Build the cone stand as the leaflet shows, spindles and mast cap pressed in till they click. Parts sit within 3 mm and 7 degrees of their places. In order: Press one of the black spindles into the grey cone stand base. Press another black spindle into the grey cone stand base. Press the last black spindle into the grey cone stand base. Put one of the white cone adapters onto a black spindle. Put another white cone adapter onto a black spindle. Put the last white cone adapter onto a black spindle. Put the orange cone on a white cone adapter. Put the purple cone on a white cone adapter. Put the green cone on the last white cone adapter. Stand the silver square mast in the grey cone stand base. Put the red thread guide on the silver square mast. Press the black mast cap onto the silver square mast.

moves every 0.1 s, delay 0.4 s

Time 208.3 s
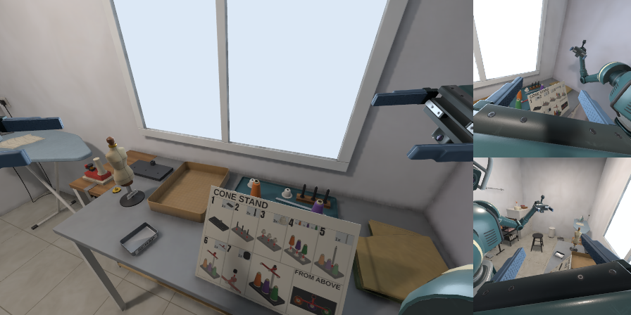C531 R560526317401508509505468594110e610589277 L428531317594507535534505406110e386583250

B500486518
R499499499 B500489513
B500493507
hold
hold
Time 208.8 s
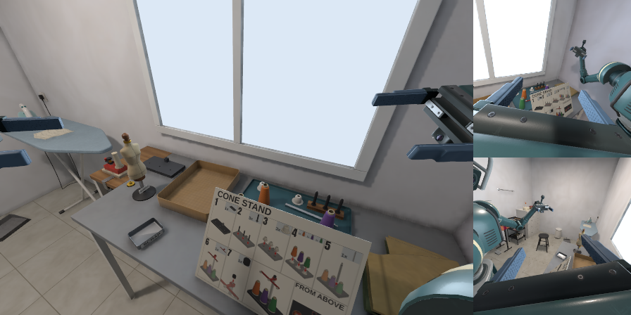C531 R560526317401508509505468594110e610589278 L428531317594507535534505406110e387583249

hold
hold
hold
R502502508497501502460 L496507508498497496460
R503505518495502504460 L491515516496494492460
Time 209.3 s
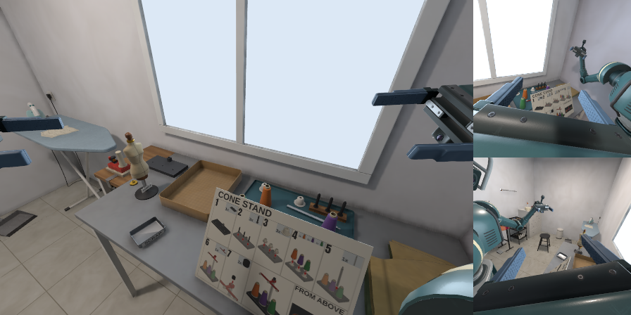C531 R560526317401508509505468594110e611589280 L428531317594507535534505406110e388583249

R503509529491504506460 L485525525493491489460
R504512537489505507460 L481534531491488486500
R503516543486506507460 L477543533490485484500
R501520546485506507460 L475550532489483485500
R498525546484506506465 L473556529488483486460
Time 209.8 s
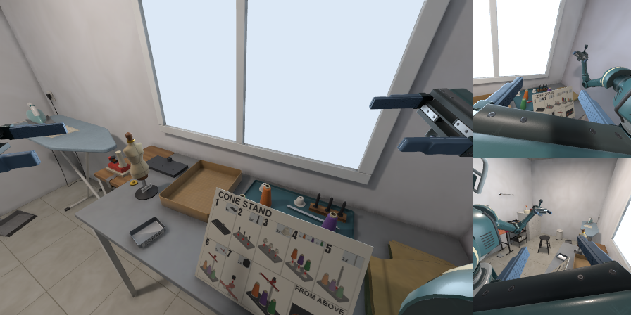C531 R561528322401505510508473596091e610589279 L426535321592502539540498408110e389586247

R495528544484506504500 L473559525488483488460
R492530542484505502500 L474561519488484489460e516521484
R489532541484505500500 L475563514488484491460e517520484
R487534538485505498500 L477563510488484492460
R485536536484505495500 L477565505488484493460
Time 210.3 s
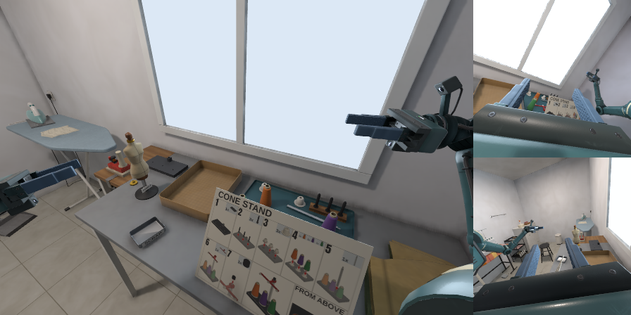C531 R561538344402497519519500598046e608591280 L413561338576489564558468425080e395598240

R483538535483506492500 L478566500488485494467
R482538533483507488500 L479566496488486495500
R485537529483507485500 L481566492488486496500
R489534526484508483500 L483567488488487497500
R495529521485509481500 L484566484488487497500
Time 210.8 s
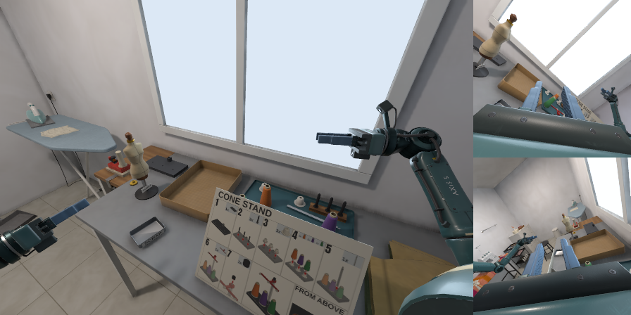C531 R554555365404507527528528592034e608589284 L400594343553495585569445454035e403608231

R500523518486510480500 L485565481487487498500e514509484
R506517514488511480500 L487564477487488499500
R511513512489512481500 L489562474488489499500
R514508510489514482500 L490562470488489499500
R517505508489516482500 L491561467487490500500
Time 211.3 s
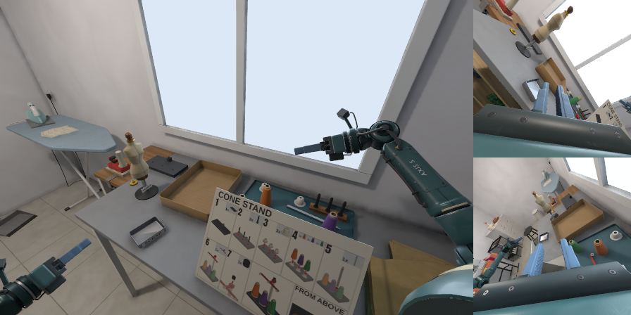C531 R548573379416543532550541576034e610579292 L391629338531512594573433485015e409613221

R519501506490517484500 L493559464487490500500
R521498505491518485500 L495558461487491501500
R522498504492519486500 L497557458486491501500
R522499502492521487500 L498554456486492501500e512503485
R522502500493522489500 L501552454487493501500
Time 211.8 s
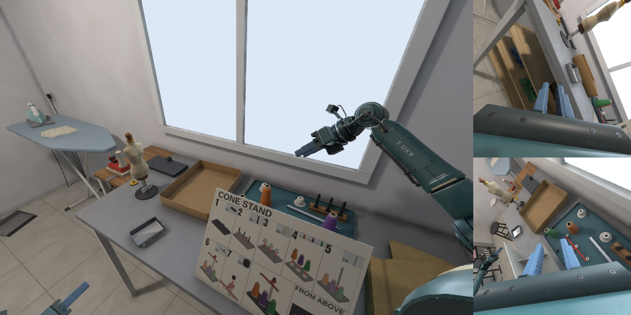C531 R554579384445575537579533552034e610568299 L385662323513533593572432514015e416617213

R523505499494522490500 L502551452487493501500
R524510499495522490500 L504548450486494502500
R523514498496523491500 L506547448486495502500
R521517497497522493500 L508544447486495501500
R520517496498520494500 L510542445486496501500
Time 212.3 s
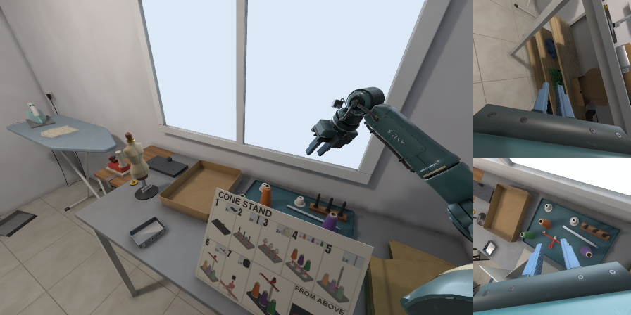C531 R566579386479589540598517514034e608563303 L384691300499555584569440540015e422618205

R516515497499516495500 L512540443486497501500
R511511498499511496500 L514539442486497501500
R506506499499506498500 L517536443486498500500
L520534441486499500500
L521530442486500500500
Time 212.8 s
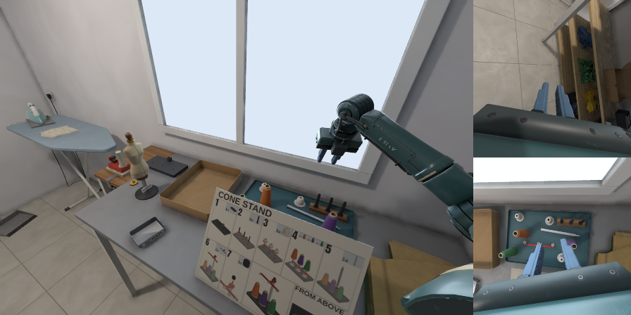C531 R577586384507593537597503475034e608562303 L388715272490574567566455560015e426618197

L524528441486500499500e511500493
L526526441486501498500e511501494
L529524441486501498500e510500495
L528519445487501498500
L527515452489502497500
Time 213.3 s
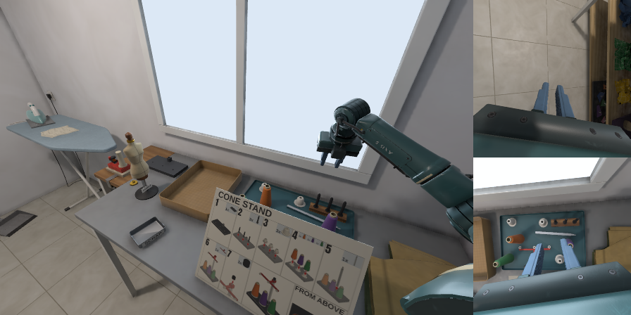C531 R580589384512593535595500468034e608563303 L397733241488588546565472571015e431618192

L522511462491502497500
L517508473494501498500
L508504486
L503501496499500500500
hold
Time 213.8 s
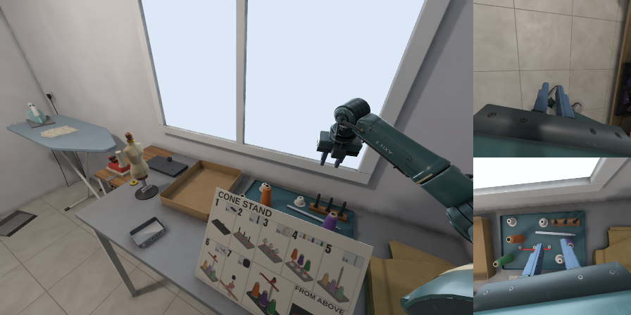C531 R580588384512593535595500468034e608563303 L412743213493596526566485574015e435618189

hold
R502509503501499500491
R504519507501498500500
R508531512502496499500 L500500500
R510540517503495499500
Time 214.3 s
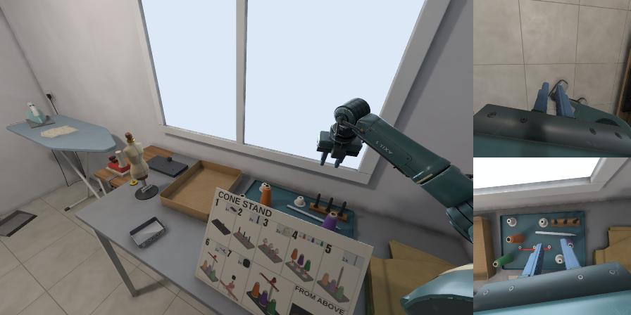C531 R580589384512593535595500468034e608563303 L415744208494597522566488574015e437618189

R511547520504494499500
R511549521504493499500
R511550521505493499500
R511550520505493499500
R510545518503494499500
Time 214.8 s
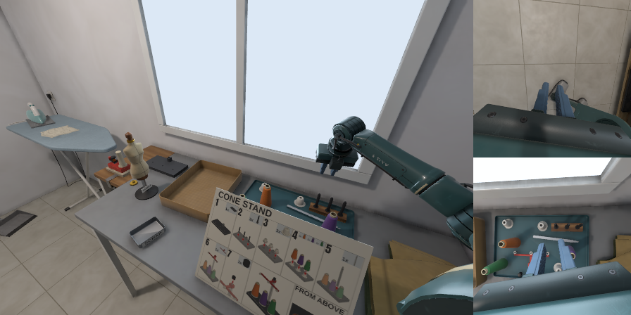C531 R583603390511591539596500473025e608566301 L415744208494597522566488574015e437618189

R509538516502496499500
R506528512
R504518507
R502508504501500500500
hold
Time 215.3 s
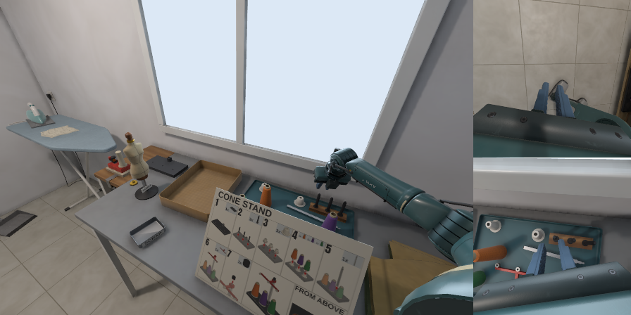C531 R589628400507589545599500485025e604574302 L415744208494597522566488574015e437618189

R500501500
hold
R500501500
R499506501
R499513501
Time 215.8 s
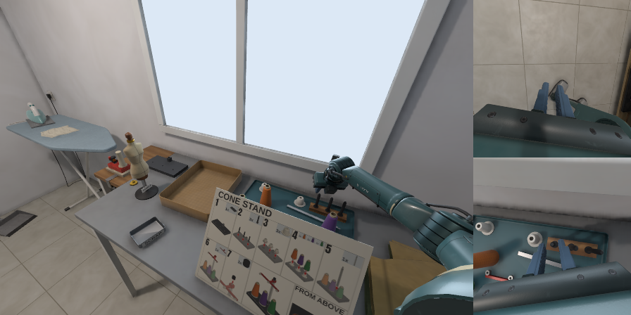C531 R590635403507588547599500485025e600577304 L415744208494597522566488574015e437618189

R499521501
R501525501499501500500
R500525501
R500520501500500500500
R500516499
R500511499
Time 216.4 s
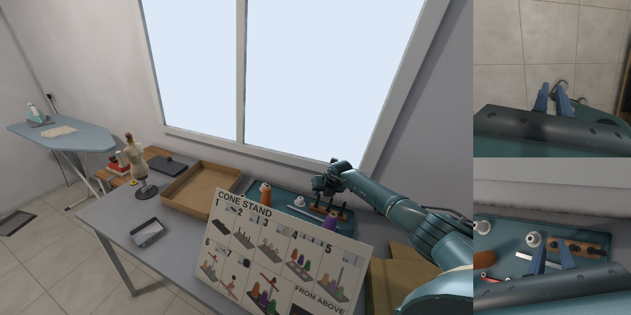C531 R590640403507588547599500485025e598579304 L415744208494597522566488574015e437618189

R500506500
hold
hold
R500499500500500500475
hold
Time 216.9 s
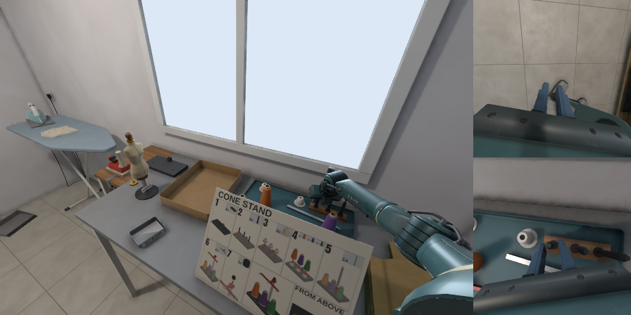C531 R590650403507588546599500485025e593582306 L415744208494597522566488574015e437618189

hold
R500500500
hold
hold
R500491500
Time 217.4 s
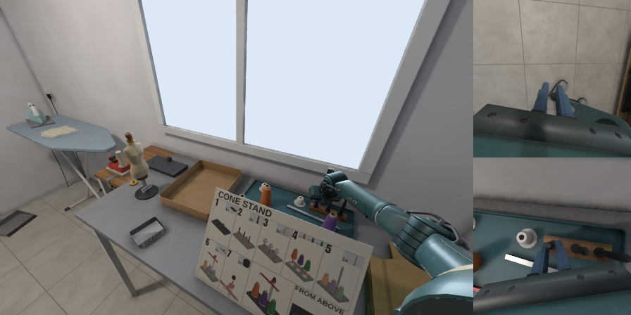C531 R590651403507588546599500485011e593582306 L415744208494597522566488574015e437618189

R500482499
R502468494500499500500
R503458487500498500500
R505452481500496500500
R506450477500494500500
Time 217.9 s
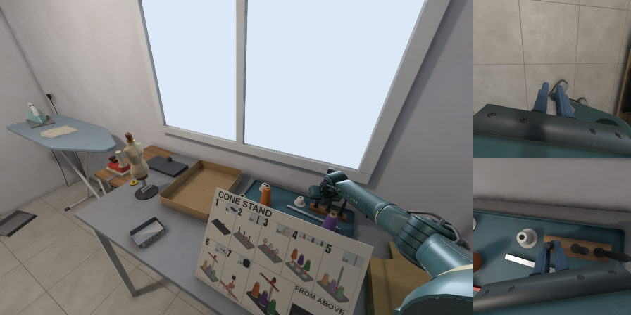C531 R590649403507588546599500485010e593582305 L415744208494597522566488574015e437618189

R507448475499493501500e532475478
R507449475499493501500
R506449475500493500500
R506450476500493500500
R506453478499494500500
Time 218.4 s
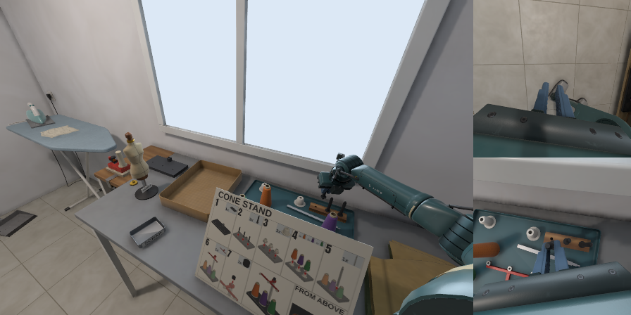C531 R592628396505588547600500490010e608573298 L415744208494597522566488574015e437618189

R506460481499496500500
R504470486500497500500
R502481491
R501491496
R501497499
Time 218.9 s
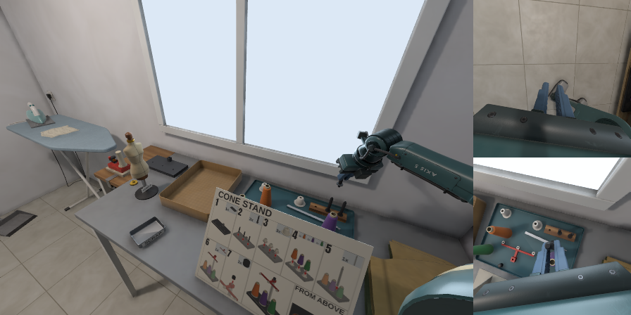C531 R595601384499588547600500502010e621557287 L415744208494597522566488574015e437618189

hold
hold
R500500500 B501501500
R500500500500499500500 B505504504
B514509511
